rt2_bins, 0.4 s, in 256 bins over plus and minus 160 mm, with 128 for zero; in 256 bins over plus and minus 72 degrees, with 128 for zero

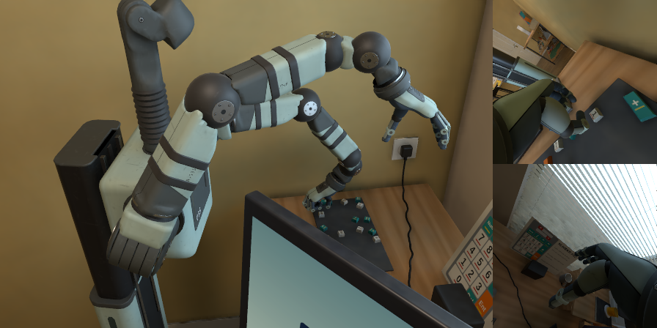R 563 15 565, 0 0 -100, 100 0 0, 81, tips 13 -10 103, 18 89 104, 3 90 105, -11 90 102. L 378 419 39, 1 0 -100, 97 25 1, 11, tips 14 -23 91, 15 -56 92, 5 -37 62, -9 -34 56. Base. Camera 401 -822 1065, -16 81 -56, 99 16 -6

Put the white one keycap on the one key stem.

0 128 128 128 128 128 128 0 128 128 128 128 128 128 128 128 128 128 128 128 139 135 123 128 128 127 220 128 128 128 128 128 128 128 128 128 128 128 128 128 128 128
